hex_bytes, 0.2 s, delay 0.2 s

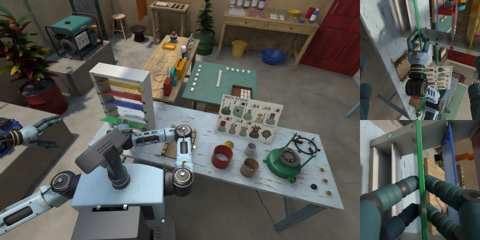R -341 865 753, -38 35 86, 16 -89 43, 0, tips 18 -7 130, 19 9 130, -19 8 131, -19 -7 131. L -543 661 518, 50 55 67, 25 -83 49, 112, tips 19 66 131, 19 -66 131, -19 -66 131, -19 66 131. Base. Camera 1098, 2 73 68, 100 -3 0

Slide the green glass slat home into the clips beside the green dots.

800800800800800800FFF800800800800800800800800800800800800800800800800800800000800800800800800800800800800800800800800800800
